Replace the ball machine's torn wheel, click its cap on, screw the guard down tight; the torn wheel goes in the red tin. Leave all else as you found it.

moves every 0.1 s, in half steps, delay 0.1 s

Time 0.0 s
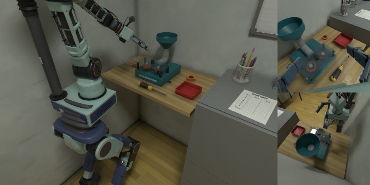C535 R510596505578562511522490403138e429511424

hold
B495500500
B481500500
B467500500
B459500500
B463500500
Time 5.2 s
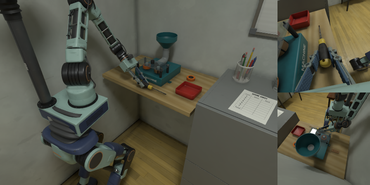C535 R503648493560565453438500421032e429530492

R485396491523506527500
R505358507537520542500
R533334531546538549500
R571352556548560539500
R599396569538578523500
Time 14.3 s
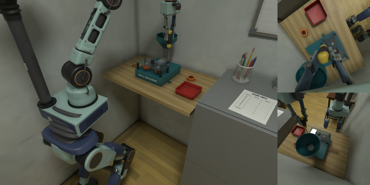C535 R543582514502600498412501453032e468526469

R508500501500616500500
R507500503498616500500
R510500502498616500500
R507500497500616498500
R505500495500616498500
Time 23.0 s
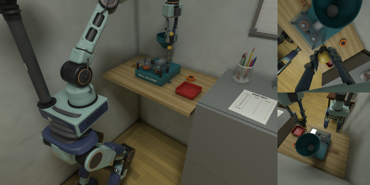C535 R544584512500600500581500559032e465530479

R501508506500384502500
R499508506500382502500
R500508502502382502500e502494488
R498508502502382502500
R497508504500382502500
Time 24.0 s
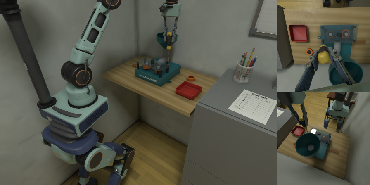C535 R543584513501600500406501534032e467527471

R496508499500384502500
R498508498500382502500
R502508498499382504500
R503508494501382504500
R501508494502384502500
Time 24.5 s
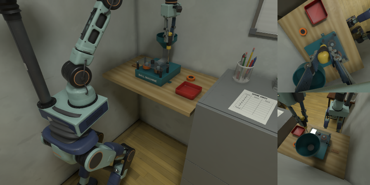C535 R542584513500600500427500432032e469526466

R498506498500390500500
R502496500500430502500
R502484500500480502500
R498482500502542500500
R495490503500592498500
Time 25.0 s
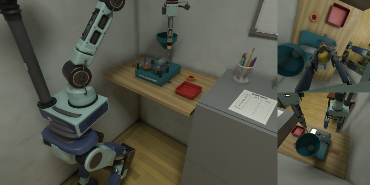C535 R543583512499600500489500401032e471526463

R499498504500614500500e488502520
R499500506500616500500
R499500504500616500500
R502500502500616500500
R503500505500616500500
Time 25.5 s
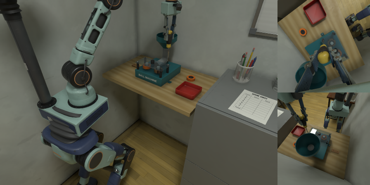C535 R542582513500600500412500453032e468526467

R504498503500616500500
R504498503500614500500
R506500501500616500500
R506500501500616500500
R504500499500616500500
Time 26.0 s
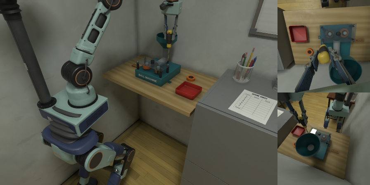C535 R543582514500600501417500556032e468528471

R500498498500616498500
R502500500498614498500
R505498497500616500500
R505500495500616500500
R503500496500618500500e495510517
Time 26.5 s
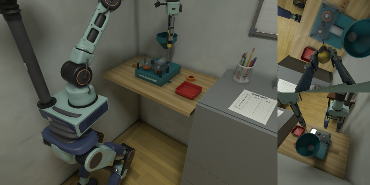C535 R544582513501600500511500599032e467529475

R500500498500614500500
R501500496500616500500
R499498494500618500500
R495498495500616498500
R494500497498608498500
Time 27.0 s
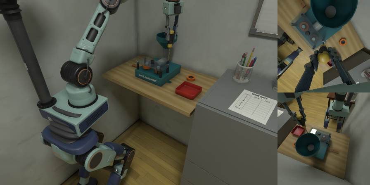C535 R545582512500600500593500536032e466531479

R498500498500566500500
R500500498500524500500
hold
hold
R500506500
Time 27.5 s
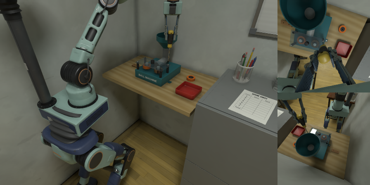C535 R544582511500600500599500485032e464531480

R500512500
R500516500e498504510
R500516500500492500500
R504512503500452502500
R504506503500410502500
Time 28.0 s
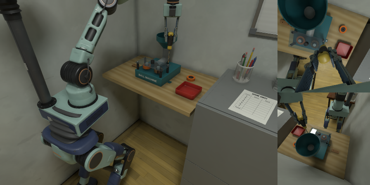C535 R544584512500600500599500487032e463531481

R503506505500388502500
R501506504500382500500
R503506507500384502500
R504506503502382502500
R502506502502382502500
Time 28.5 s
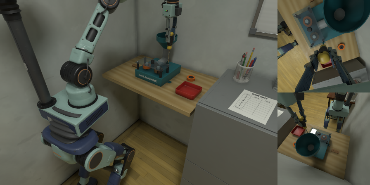C535 R544584513500600499567500575032e466530478

R498506502502382500500
R497506506500382500500
R499506506500382502500
R497506504500384502500e502496490
R498506502502382502500
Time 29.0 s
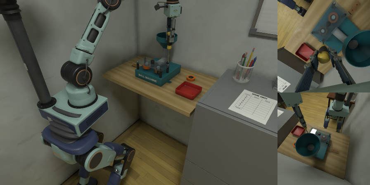C535 R544584513500600499465501594032e467528473

R494508499502382500500
R496508501500382502500
R498508502500384502500
R498508500500384502500
R499508496502382502500
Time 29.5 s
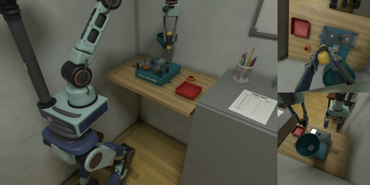C535 R543584513501600499401501513032e468527470

R499508496502382502500
R500508498500382502500
R498508498500382500500
R500508498500382502500
R502506498500390502500
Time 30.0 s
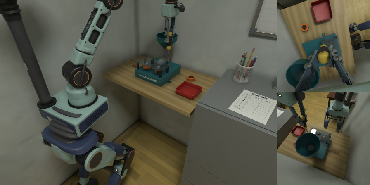C535 R542584512501600500442500418032e469525465

R503494496502428502500
R500482498502480500500
R500480500502544500500
R499490504500592500500
R497500504500612500500e488500522
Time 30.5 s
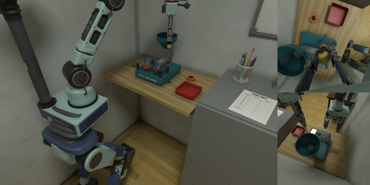C535 R543582512500600501477501403032e470525463

R499500504500616500500
R500498508498614500500
R503500507498616500500
R502502502500614498500
R502500500500616498500
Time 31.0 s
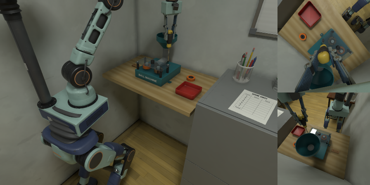C535 R543582513500600500404500473032e469527469

R506498503500616500500
R506500503500618500500
R504500501500616500500
R502498498500616498500
R502500498500616498500
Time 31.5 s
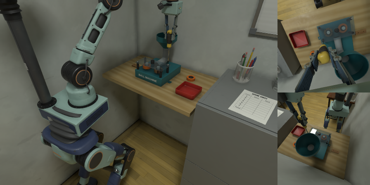C535 R544582514500600500431500573032e468528472

R505500497500616500500
R505500497500616500500
R505500497500616500500
R499498496500616498500
R499498494500616498500
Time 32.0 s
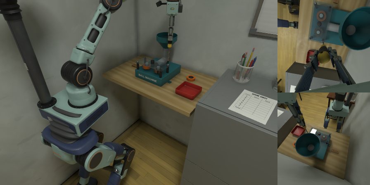C535 R545582513500600499532501595032e468530476

R501500494500618500500e493506517
R499500496500616500500
R499500496500616500500
R495498495500606498500
R500500498500568500500
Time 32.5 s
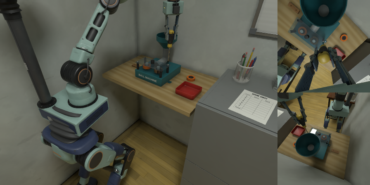C535 R544581512500600500599500516032e465531479

R500500498500524500500
hold
R500498500500500500500
hold
hold
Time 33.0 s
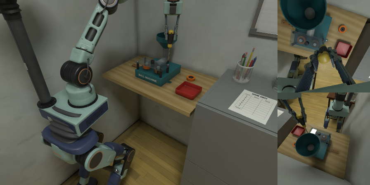C535 R544581511500600500599500485032e465531480

R498506500
R498512500
R500518500
R500516500500492500500
R500510502500452500500
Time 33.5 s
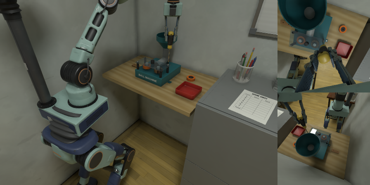C535 R544584511500600500599500485032e464531480

R502508502500410500500
R501508504500386500500
R503508507500384502500e508500491
R503508507500382502500e510502492
R501508506500382502500
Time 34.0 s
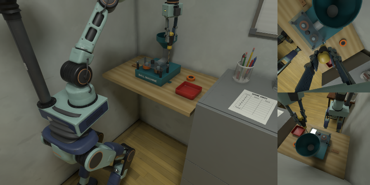C535 R544584512501600500581499558032e465530478

R501508504502384502500
R499508508500382502500
R499508506500382502500
R497508504502382502500
R495508503502382502500
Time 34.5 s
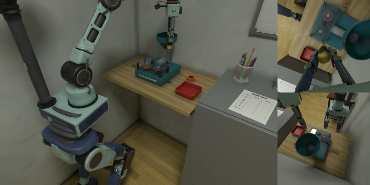C535 R544584513501600499486501599032e467529474

R496508501502384502500
R496508501502384502500
R496508499502382502500
R496508501500380502500
R496508501500382502500
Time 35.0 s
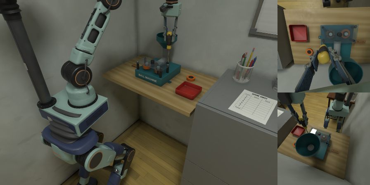C535 R543584513501600500406501534032e467526469

R498508500499382504500
R497508495502382502500e503494486
R497508495502380502500
R498508498500382502500
R503508496499384504500
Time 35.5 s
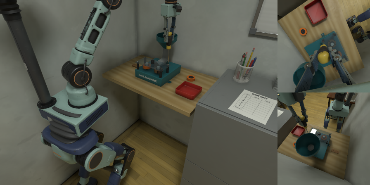C535 R542584512501600500427501432032e468525466

R503506496499390504500
R501496496502430502500
R498484502500482500500
R497482504500544500500
R499492504500590500500
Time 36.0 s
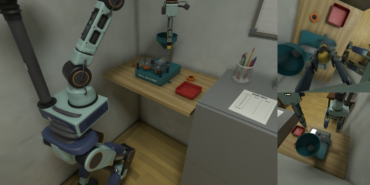C535 R542583512500600500489500401032e470525463

R501498504500612500500
R501498504500616500500
R502500502500616500500
R504500503500616500500
R501500504500616498500
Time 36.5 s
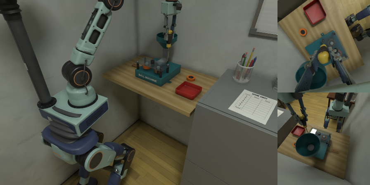C535 R542582513500600500412500453032e469526467

R502500502500616498500
R504498503500616500500
R506498501500614500500
R506500501500614500500e494508521
R504500499500616500500
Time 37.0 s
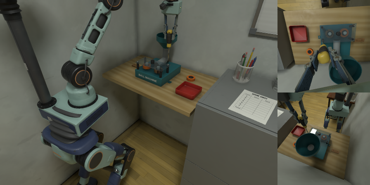C535 R543582514500600500417500556032e468527470

R505500497500616500500
R505500495500618500500
R501500496500618498500
R501500496500618498500
R503498496500616500500
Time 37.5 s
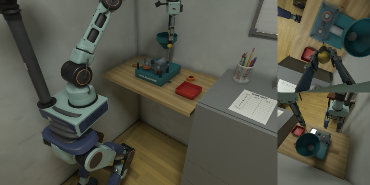C535 R544582513500600500511500599032e467529475

R503498494500616500500
R501500496500616500500
R497500495500616500500
R497500495500616500500
R497500495500608500500
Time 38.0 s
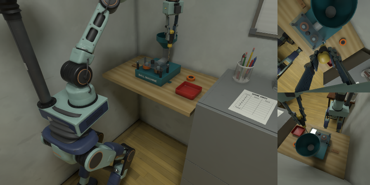C535 R545581512500600500593500536032e466530478

R498498500498570500500
hold
hold
hold
R497506495502500498500
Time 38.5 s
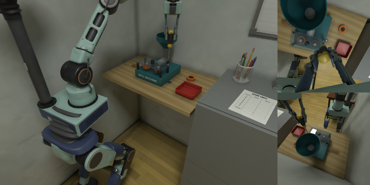C535 R544581512500600499599500485032e465531480

R497512493
R499516496e493500505
R502516500500492500500e499506508
R504512503500454502500e504502499
R502506500500414500500e508494491
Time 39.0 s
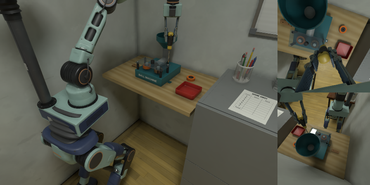C535 R544584511500600501599500487032e463530480

R506508503500394502500
R501508506498390500500
R503508507498390502500
R501508504500388502500
R499508504500388502500
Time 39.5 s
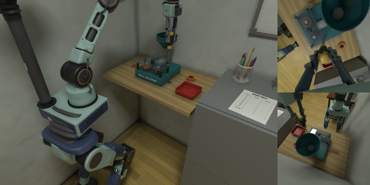C535 R544584512501600500570500571032e465529477

R497508504500388502500
R497508504500388502500
R500508502499390504500
R498508502499388504500
R493508503498388502500
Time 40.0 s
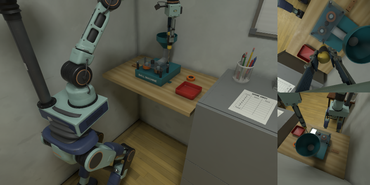C535 R544584513500600500474500597032e467528473

R493508503498390502500
R496508501497390504500
R497508495499388504500
R495508495500388502500
R495508493500388502500
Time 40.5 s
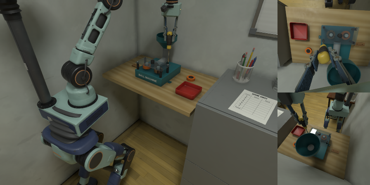C535 R543584513500600500404501527032e468526469

R497508495498388502500
R497508493498388502500e503498494
R498508498496388501500e505500495
R500508498496390501500e510500492
R501508494498388502500e510500488
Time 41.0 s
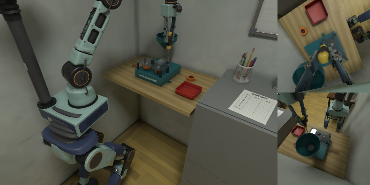C535 R542584512501600500427501432032e468525465

R503508493500388502500e509500485
R503508496498396502500
R504508499498432502500
hold
R502508498
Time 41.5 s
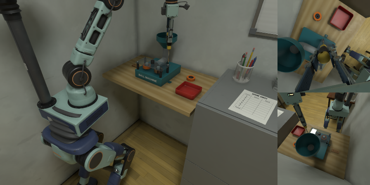C535 R542584511501600500508500400032e470525462

hold
R500506498
R502498498
R502486500
R500472500
R496466501498504498500
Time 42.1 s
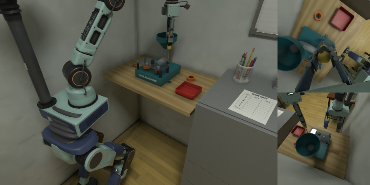C535 R543583511500600500510500400032e471525462

R487476502500524498500
R482488507500550500500
R471490513500578500500
R464490516500598500500
R460488517500608500500
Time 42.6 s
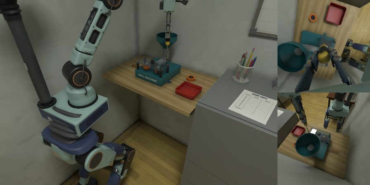C535 R539577513501600500475500403032e468524463

R462486517500610500500
R462488517500610500500
R463490515500612500500
R463494513502610500500
R463498515502610500500
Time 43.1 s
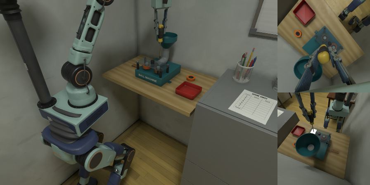C535 R529574517500600499404500471032e460521465

R463498515500610500500
R464500516500612502500
R463502513500610500500
R463502511500610500500
R461502511500612500500
